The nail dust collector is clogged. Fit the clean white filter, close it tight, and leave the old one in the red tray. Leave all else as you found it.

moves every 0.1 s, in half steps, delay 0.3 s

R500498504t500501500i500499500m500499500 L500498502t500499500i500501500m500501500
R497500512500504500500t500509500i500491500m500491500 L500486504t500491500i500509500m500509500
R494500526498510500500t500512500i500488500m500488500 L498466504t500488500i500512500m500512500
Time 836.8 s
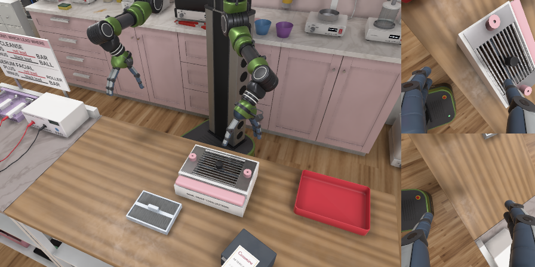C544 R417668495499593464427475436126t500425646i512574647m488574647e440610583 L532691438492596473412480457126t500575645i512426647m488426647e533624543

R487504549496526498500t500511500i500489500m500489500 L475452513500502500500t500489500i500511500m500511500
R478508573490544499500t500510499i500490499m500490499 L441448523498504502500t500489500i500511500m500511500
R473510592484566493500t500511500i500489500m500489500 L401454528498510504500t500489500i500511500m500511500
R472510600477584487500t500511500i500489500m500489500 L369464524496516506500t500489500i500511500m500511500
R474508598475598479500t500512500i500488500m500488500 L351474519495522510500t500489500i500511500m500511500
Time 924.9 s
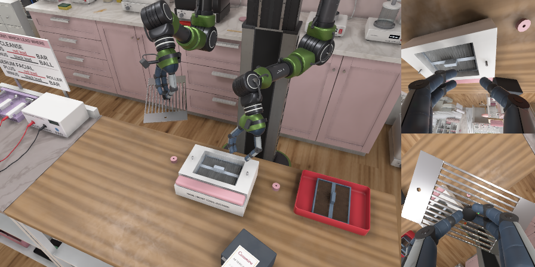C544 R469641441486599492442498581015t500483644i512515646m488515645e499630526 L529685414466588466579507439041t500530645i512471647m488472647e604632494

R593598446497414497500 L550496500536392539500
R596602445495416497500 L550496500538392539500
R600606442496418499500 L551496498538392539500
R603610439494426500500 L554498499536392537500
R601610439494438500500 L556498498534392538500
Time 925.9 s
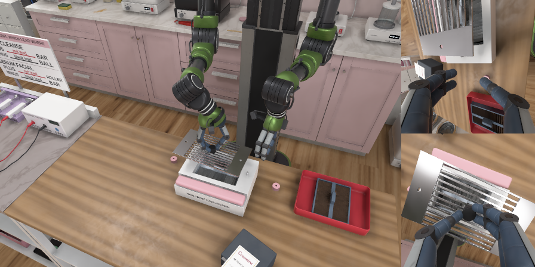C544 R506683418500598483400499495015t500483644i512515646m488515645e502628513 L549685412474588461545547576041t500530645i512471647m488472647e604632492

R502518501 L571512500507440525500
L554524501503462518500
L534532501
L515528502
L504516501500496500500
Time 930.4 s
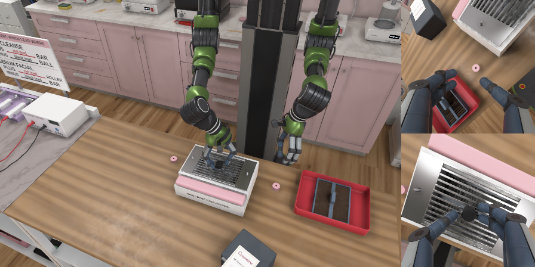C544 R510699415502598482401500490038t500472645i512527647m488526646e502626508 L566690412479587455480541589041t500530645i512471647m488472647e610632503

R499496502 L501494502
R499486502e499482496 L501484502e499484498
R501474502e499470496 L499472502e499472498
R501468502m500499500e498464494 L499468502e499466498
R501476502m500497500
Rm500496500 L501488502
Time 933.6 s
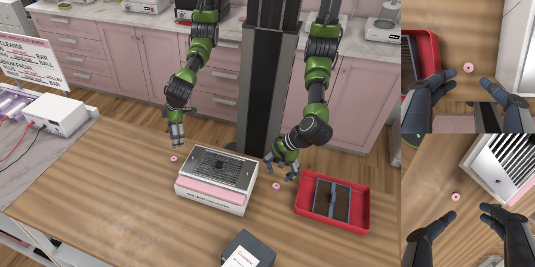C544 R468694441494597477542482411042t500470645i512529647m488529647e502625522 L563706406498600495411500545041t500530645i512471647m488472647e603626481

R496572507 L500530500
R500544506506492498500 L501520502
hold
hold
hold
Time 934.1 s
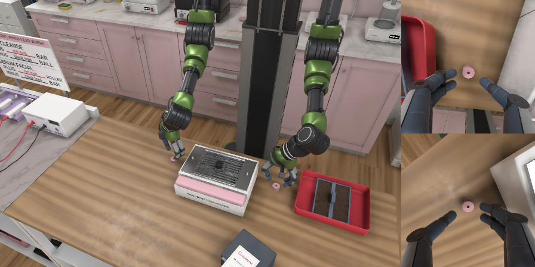C544 R465711443500600500566500425042t500470645i512529647m488529647e497620506 L562712405500600500406500535041t500530645i512471647m488472647e602625476

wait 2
L501498502
R501500502t500503501i500497500m500496500 L501500502t500497500i500503500m500503500
R498508501t500506499i500495499m500494499 L498508501t500495499i500504499m500505499
R498518499498500501500t500503500i500497500m500497500 L498518501499500498500t500497500i500503500m500503500
R497526497t500508498i500493499m500493499 L496526499t500494499i500505499m500505499
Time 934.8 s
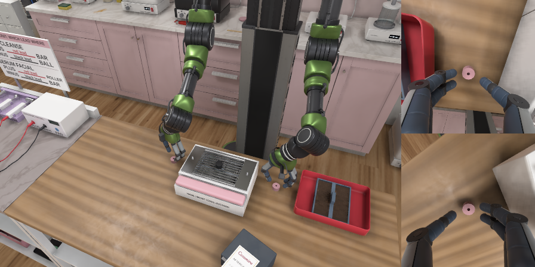C544 R465714443500600501567500426042t500470645i512529647m488529647e497619505 L562714405500600500406500534041t500530645i512471647m488472647e602625476

R498532499t500499500i500500501m500501500 L498530499t500500501i500500501m500499500
R498530501i500501500m500501500 L498528499i500499500m500499500
R499522502498500501500 L499524502
R501514504 Lt500501500i500499500
L501506502
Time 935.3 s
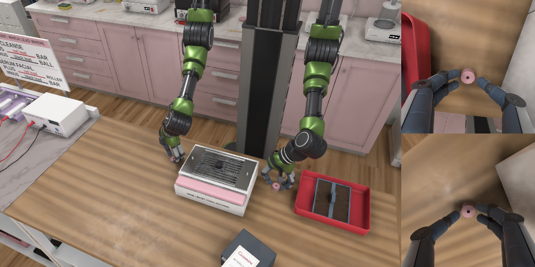C544 R464718443500600500567500426030t500476645i512524647m488523646e496618501 L562718404500600500406500534032t500525645i512476647m488476646e601624473

hold
hold
hold
R500498500t500503500i500496500m500496500 Lt500496500i500504500m500504500
Rt500511500i500488500m500489500 Lt500489500i500512500m500511500
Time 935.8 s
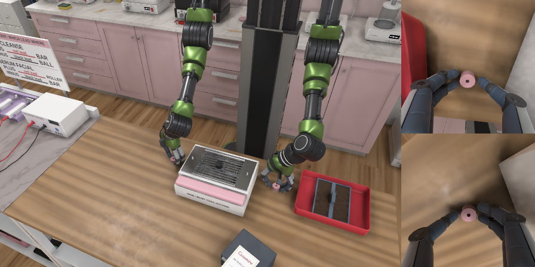C544 R464721443500600499567500426035t500473645i512526646m488525647e495616499 L562721404500600500406500534035t500526646i512474647m488475646e600624472

Ri500489500 Lt500495498i500504499m500504499
Rt500502499i500498499m500498499 Lt500498500i500502500m500502500
Rt500507497i500495497m500495497 Lt500498500i500501500m500501500
Rt500514493i500489495m500490495 Lt500490497i500508498m500508498
R501496502t500517493i500486495m500487495 L501496502t500483494i500513496m500513496
R501492502m500488496 L501492502t500481491i500516494m500516494
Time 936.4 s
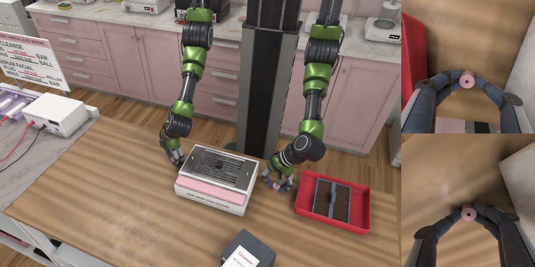C544 R464721443500600499567500426021t500480646i512519647m488518647e495616499 L562721404500600500406500534022t500520645i512481646m488480646e600624472

R501482502m500487496 L501484502t500483493
R501472502m500488496 L501472502
R501462504t500512496i500488496m500490497 L501462502
R501456504t500509498i500491498m500492498 L501454502
R501456504 L501456504
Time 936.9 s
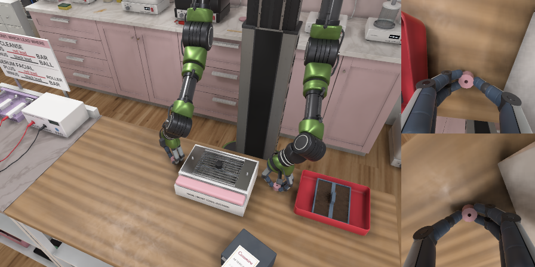C544 R464720442500600499567500426018t500482643i512518646m488517645e495617500 L562720404500600500406500534018t500517644i512482646m488481646e600624472

R501462504i500491497 L501462502
R501474502 L501474502
hold
hold
R501496502
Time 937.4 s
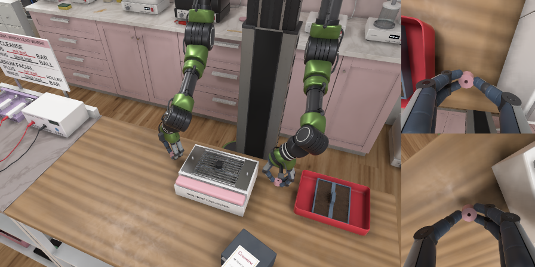C544 R464713443500600499567500426019t500481644i512518646m488517646e497620506 L562712404500600500406500534018t500517644i512482646m488481646e601625476

hold
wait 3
L499498502
hold
hold
R501480502500496500500 L499488502
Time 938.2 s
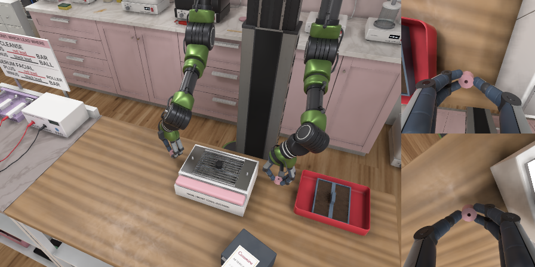C544 R464711443500600499567500426019t500481644i512518646m488517646e497620506 L562711404500600500406500534018t500517644i512482646m488481646e602625476

R501460502500490500500 L499474502500498500500
R502444499500472500500 L499458502500490500500
R506438498500454500500 L496444501500482500500
R510438497500432500500 L492436502500470500500
R513440494501416502500 L486434502500460500500
R518444489501404502500t500512495i500490496m500491496 L478436502500448500500
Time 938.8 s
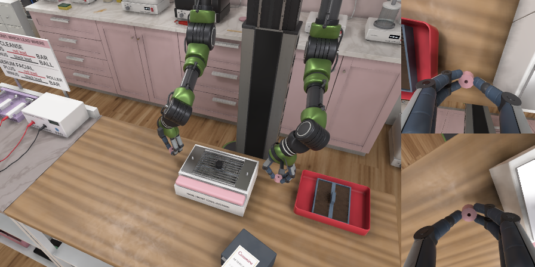C544 R464705442500600500573500432019t500481644i512518646m488517646e498621509 L561707404500600500405501532018t500517644i512482646m488481646e602626478

R523448485501396502500t500513495i500489496m500490496 L469440501501440502500
R525456480500392500500t500515494i500488496m500489496 L459448502501432502500
R531464478500388500500t500515494i500487495m500488496 L450456500499428502500
R535472475498388501500 L442468502498426501500
R538480472498388501500 L435478500498426501500
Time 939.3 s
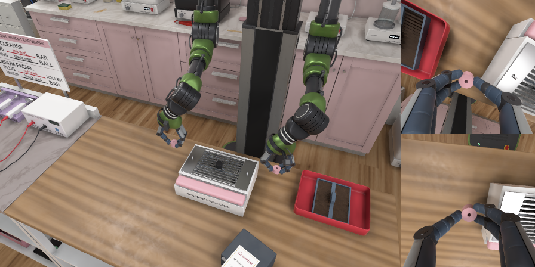C544 R467694440500600500599500484018t500482644i512518646m488517646e502625520 L557695404501600500400501502018t500517644i512482646m488481646e603627484

R541488469498388501500 L434488501498432501500
R542492467498390501500 L432494501499438502500
R546496464498398501500 L432500501499446502500t500485494i500516494m500516494
R545500462496408501500 L434504501501454502500
R547506461498422501500 L442512500501466502500
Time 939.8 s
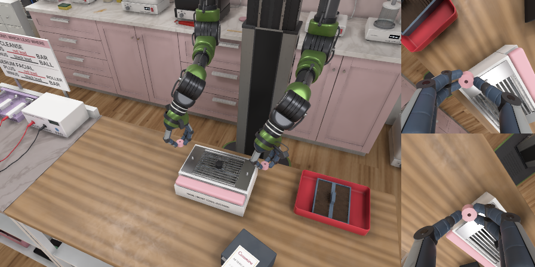C544 R475690434501600501582499557018t500482644i512518646m488516646e505627528 L546690404501600500411501455018t500517644i512482646m488481646e603627488

R546512464498438501500 L454518501498478501500
R536522473498460501500 L471524502
R522528483498478499500t500513495i500488496m500490496 L486524502
R511524495t500509497i500491497m500493498
hold
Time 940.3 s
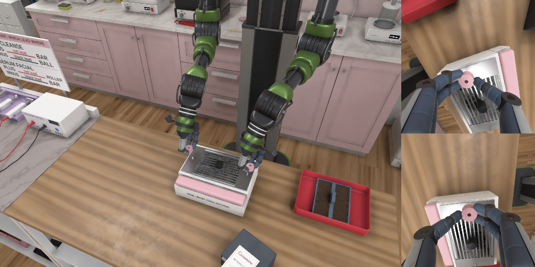C544 R482691427500600501542500591018t500482644i512518646m488516646e505626528 L535691404500600501425501434018t500517644i512482646m488482646e599626485

L501502502
Rm500492497
R501500502500500500500 L501500502
hold
R502500501
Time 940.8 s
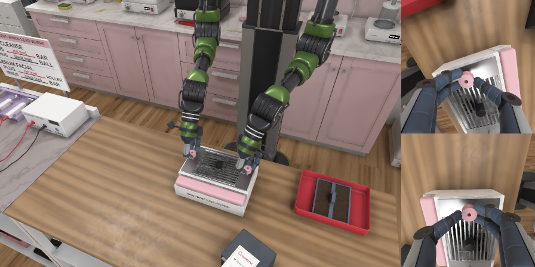C544 R485695425500600500533500594019t500482644i512518646m488517646e505626527 L533695404500600500426500432018t500517644i512482646m488482646e598626484

hold
R503502503 L503500503
L503502503
R501504504
R501506502 L501506502
R501510502 L501508502
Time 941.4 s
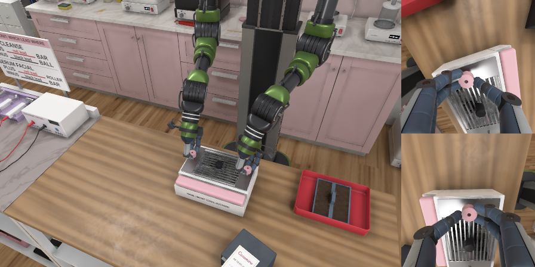C544 R485695425500600500533500594019t500482644i512518646m488517646e505626526 L533695404500600500426500432018t500517644i512482646m488482646e598626484

R501512502 L501512502
R501512502 L501512502
R501512502 L501512502
R501512502 L501512502
hold
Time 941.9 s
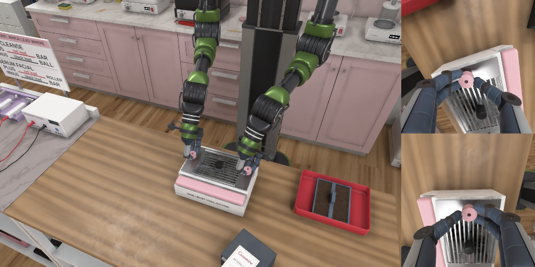C544 R485697425500600500533500594019t500482644i512518646m488517646e505626526 L533696404500600500426500432018t500517644i512482646m488482646e598626484

hold
hold
Rt500511496i500490497
Rt500512495m500492497
Rt500514495i500488496m500490497
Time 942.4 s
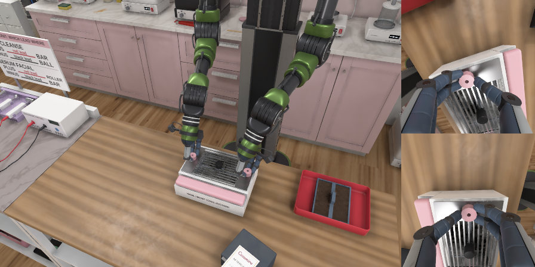C544 R485699425500600500533500594019t500481644i512518646m488516646e505626526 L533698404500600500426500432018t500517645i512483646m488482646e598626484

R501500502500504500500t500516494i500487495m500489496 L501500502501504502500
R501500502500530500500 L501500502501530502500
R501500502500560500500 L501500502500560500500
R501500502500592500500 L501500504500592500500
R501500502501614502500 L501500504500614500500
R501500502499628502500 L501500504499628502500
R499500502499634502500 L501500504499634504500
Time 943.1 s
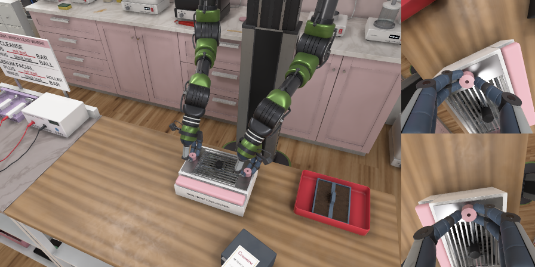C544 R485699425501600500549499587018t500481644i512517646m488516645e505626525 L534698404501600500416501446018t500518645i512483646m488483646e598626483

R499500502499638502500 L501500504501636504500
R499500502499638504500 L501500504501638504500
R501500502501638504500 L501500504502638501500
R501500502501638504500 L501500504502638501500
R501500504502638501500 L501500502502636499500
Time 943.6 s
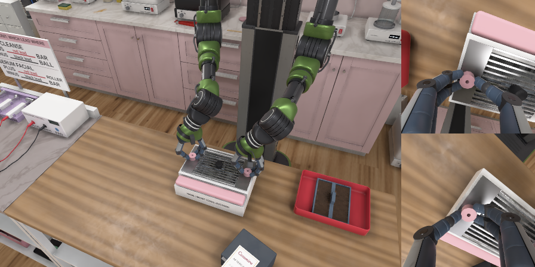C544 R485699425501600499598499520018t500481644i512517645m488516645e506624515 L534699405501600499404501528018t500518645i512484646m488483646e594624474

R501500504502638501500 L503500503502636499500
R501500504502636499500 L502500501502636499500
R501498504502636499500 L502500501502636499500
R501498504502636499500 L502498501501636498500
R501498504502638499500 L502498501501638498500
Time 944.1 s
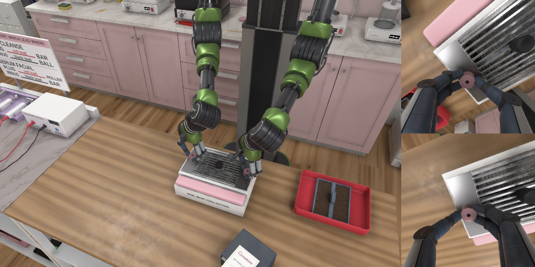C544 R485699426499600499575500434018t500481644i512517645m488516645e504617498 L534699405499600498465501594018t500518645i512484646m488483646e585617460

R503498503502638499500 L502498501501638498500
R503500503502638499500 L502500501501638498500
R503498503501638498500 L502500501499636498500
R502498501499638498500 L502498499499636498500
R502498501499638498500 L502498499498638499500
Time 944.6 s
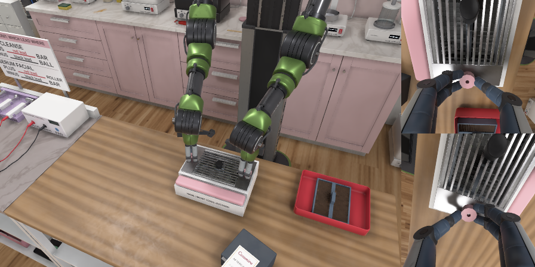C544 R485699426499600500493500400018t500481644i512517645m488516645e499610488 L534699405498600500553501585018t500518645i512484646m488483646e576611454

R502498501499636498500 L502500499497638497500
R502498501499636498500 L502500499495638497500
R502500501498638499500 L502498499495638497500
R502500501498638499500 L500498500498638499500
R502498499498638499500 L499498498498638499500
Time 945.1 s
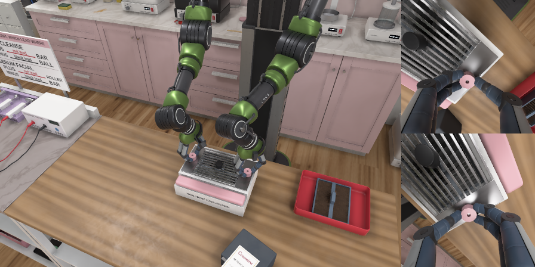C544 R485699426498600501416499445018t500481644i512517645m488516645e494613493 L534699405498600501600502509018t500518645i512484646m488483646e574614460

R502498499498638499500 L499500498496638499500
R502498499498636499500 L500498500496636499500t500483494i500513495
R502498499498626499500 L500498500494626502500
R502498499496610499500 L500498500496610501500
R502498499496578499500 L500498500496576501500
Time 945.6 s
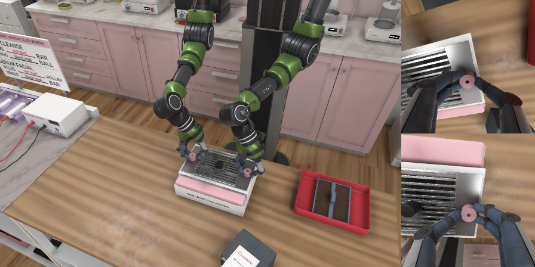C544 R486699426499600502406498533018t500481644i512517645m488516645e496621509 L534699404499600502567502426018t500518645i512484646m488483646e582621473

hold
L500498500496518501500
hold
hold
hold
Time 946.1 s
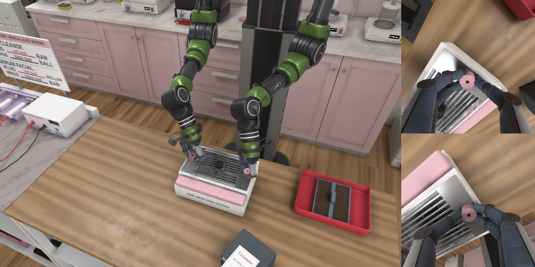C544 R486699426500600501440499580018t500482644i512517645m488516645e500625520 L534699404500600501516501401018t500518645i512484646m488483646e591625480

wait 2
R501498502t500508497i500494498m500495498 Lt500491497i500507498m500507498
R501498502500496500500t500499500i500499500m500499500 L500498500500496500500t500501500i500501500m500501500
R501498502500470500500t500498500i500501500m500501500 L500498500500470500500t500502500i500499500m500499500
R501496502500436500500t500497500i500502500m500502500 L501498502500438500500t500503500i500498500m500498500
R501496502500402500500t500497500i500504500m500504500 L500496500500402500500t500503500i500497500m500497500
R500494500500378500500t500497500m500504500 L500496500500378500500t500505500i500494500m500495500
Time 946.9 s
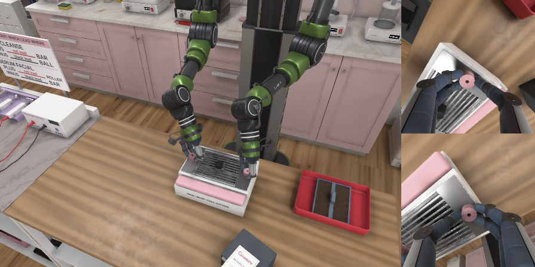C544 R486699426500600500441500581019t500481644i512518646m488517646e500625520 L534698404500600500515500401019t500519645i512483646m488482646e592625481

R500494500499364498500m500505500 L500496500499364498500t500505500i500494500
R502494499501358498500t500498500i500502500 L502496499499358498500t500503500i500496500
R502496501501356498500t500498501m500503501 L502496501501356498500m500498500
R503496503501356498500t500498501i500502501m500502501 L504496501501354498500
R503496503503356497500 L505496503501354498500
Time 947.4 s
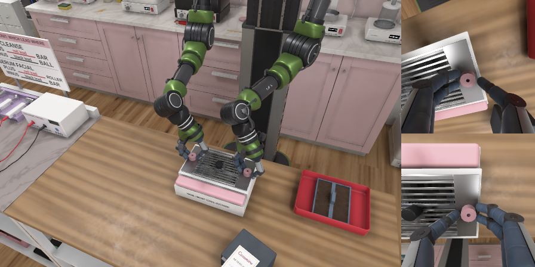C544 R485699426499600500405499531028t500477644i512522646m488521646e497622511 L534698404499600501569501427031t500525645i512477646m488477646e584622474

R505496503504356499500m500501500 L505496503503354497500
R505496503504356499500 L505496503503354497500
R505496503502354499500 L505496503503356497500
R503496503502354499500 L505496503504356499500
R504496505502354501500 L505496503504356499500
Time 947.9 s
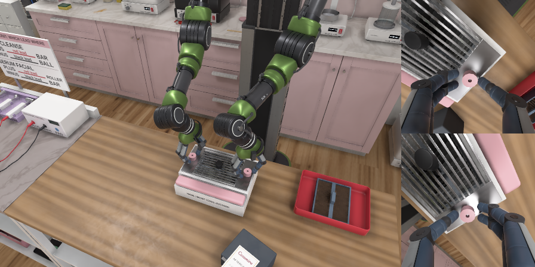C544 R485699425500600499421499439033t500474645i512525647m488524647e494613494 L533698404498600499599502517033t500526645i512476646m488475646e573614461

R504496505502356501500 L505496503502354499500
R504496505502356501500 L503496503502354499500
R501496504501356502500 L503496503502354499500
R501498504501356502500 L503496503502356501500
R501498504501354502500 L501496504502356501500
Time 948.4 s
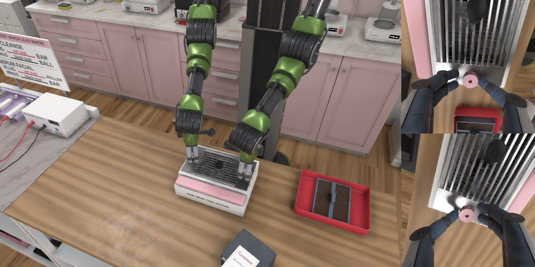C544 R486698425501600499507499400033t500474645i512525647m488525647e499610488 L534698404500600499541501591034t500526645i512475646m488475646e575610453

R501498504501354502500 L502498506501356502500
R499498504501354502500 L502498506501356502500
R499498504499356502500 L502498506501354502500
R499498504499356502500 L501498504501354502500
R499498504498356501500 L501498504501354502500
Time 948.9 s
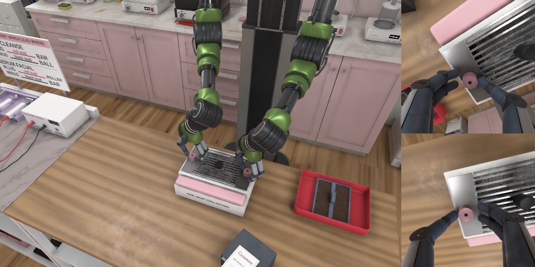C544 R486698425501600500591499458034t500474645i512525647m488525647e505617499 L534698404501600500439501580034t500526645i512475646m488475646e586617460

R499498504498356501500 L499498504498356501500
R499498502498358501500 L499498502498358501500
R499498502496368499500 L499498502496368501500
R498496501494384500500 L498496501496386501500
R498496499494420500500 L496496501494422502500
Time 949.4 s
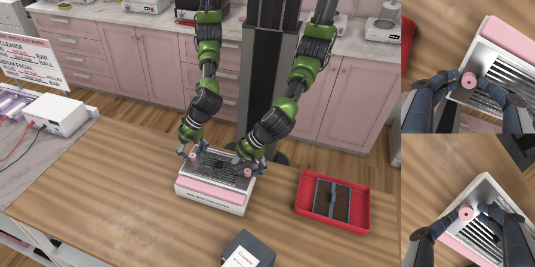C544 R486698426501600502585498552034t500474645i512525647m488525647e506624517 L534698404501600502400502493034t500526645i512475646m488475646e595624475

L496496501496456501500
L498498501
hold
hold
hold
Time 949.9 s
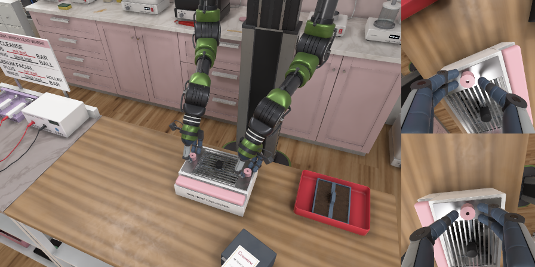C544 R486698426500600500539500592034t500474645i512525647m488525647e505626526 L534698404500600501422501437034t500526645i512475646m488475646e598626483

R499500504t500504500i500495500m500496500 L502502506498500501500t500496500i500503500m500504500
R499502504t500508500i500492500m500492500 L502502508t500489500i500511500m500511500
R499502504t500508498i500494498m500494499 Lt500493498i500505499m500505499
Rt500502500i500497500m500498500 Lt500498500i500501500m500502500
Rt500499500i500495500m500495500 Lt500499500i500502500m500501500
R501500504i500501500 L503500503t500487496i500509498m500509498
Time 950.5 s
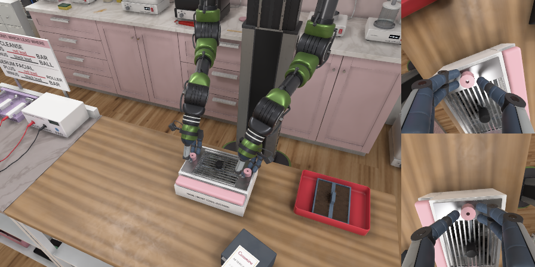C544 R485698426500600500538500592027t500477645i512521647m488522647e505626526 L534698404500600500423500436027t500522645i512478646m488479646e598626484

Ri500501500 Lt500477490i500518494m500518494
R501500504500504500500t500511496i500493497m500495497 L503500503500506500500t500471485i500521491m500522491
R501500504502530499500t500520492i500485495m500489495 L503500503500530500500
R501500502500562500500t500515495i500489497m500492497 L503500503500562500500
R501498504500596500500t500516494i500489497m500491497 L503500503500596500500
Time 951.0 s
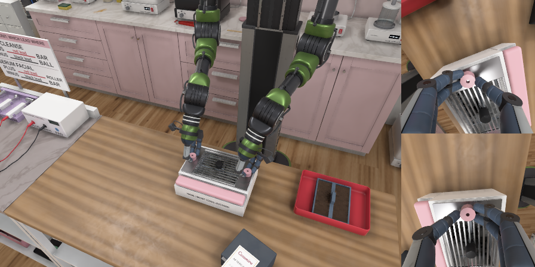C544 R485698426500600500538500592022t500478646i512518647m488517647e505626526 L534698405500600500423500436019t500520645i512484646m488483646e599626484

R501498504501620502500t500519493i500488496m500489496 L503498503500620500500
R501498504501634502500t500521491i500485494m500487495 L503498503500636500500
R501498504501642502500t500524489i500484493m500485494 L503498503501642502500
R501498504501644504500t500527488i500481492m500483493 L503498503501644504500
R501498504501644504500t500528486i500480491m500482492 L502498501501644504500
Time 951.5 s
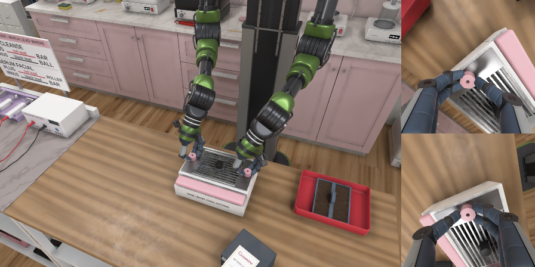C544 R485699426501600501572499569018t500480645i512515646m488515646e505625522 L534699405501600500404501473017t500519644i512485646m488484646e597626481

R501498504503644503500t500527487 L502498501502644501500
R501498504502644501500 L502498501502644501500
R501496504502644501500 L502498501502644499500
R503496503502644501500 L502498501502644499500
R503496503504644501500 L502498501502644499500
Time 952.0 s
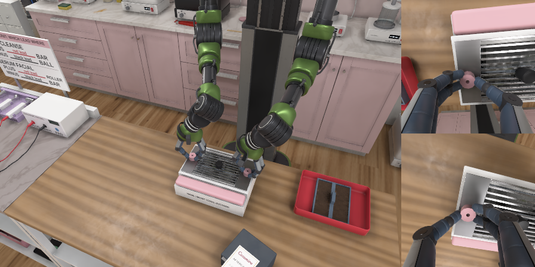C544 R485699426501600499598499482017t500481644i512515646m488514645e506621507 L534699405501600498422501562017t500518644i512485646m488484646e590621467

R503496503504642501500 L502498501504644499500
R503496503504642499500 L502498501504644499500
R503496503504642499500 L502498501503644497500
R503496503504644499500 L502498501501644498500
R503496503502644499500 L501498502501644498500
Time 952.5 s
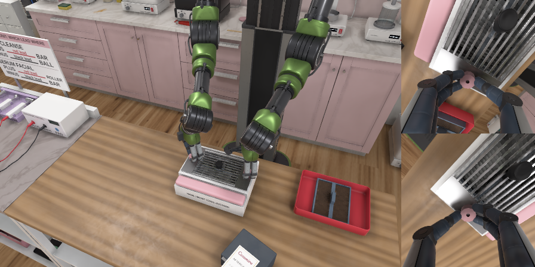C544 R485699426500600499541499409017t500481644i512515646m488514645e502612491 L534699405499600498507502600017t500518644i512485646m488484646e579613456

R503496503501644498500 L501496502499644498500
R502496501501642498500 L501498502499644498500
R502496501501642498500 L501498502499644498500
R502496501501642498500 L501498502499646496500
R502496501499642498500 L501498502499646496500
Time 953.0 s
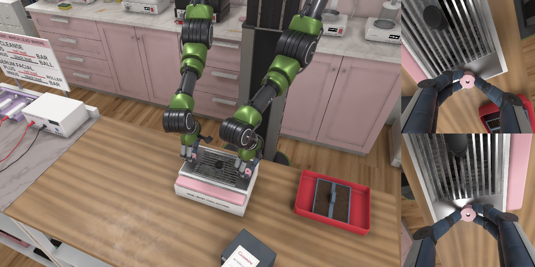C544 R485699426499600499457499410017t500481644i512515646m488514645e495611490 L534699405499600499580501560017t500518644i512485646m488484646e573612457

R502496501499642498500 L501498502499646496500
R502496501499642498500 L501498502498644499500
R502496501499640498500t500524489i500481492m500484493 L501498504498642499500
R502496501498630499500t500523490i500483493m500485494 L501496504498632499500
R502496501498614499500 L501496504496616499500
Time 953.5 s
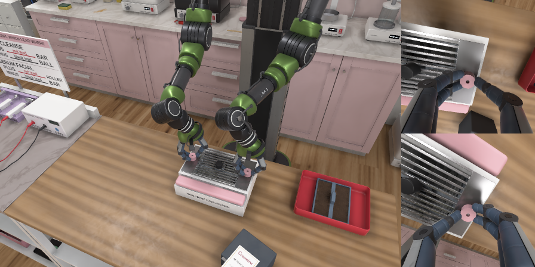C544 R485699426499600501400499493017t500481644i512515646m488514645e494618503 L534699405499600500591501459017t500518644i512485646m488484646e579619469

R501496502498578499500 L501496504496580499500
R501496502498544499500 L501496504496546499500
hold
hold
Rt500524490i500481492m500484493
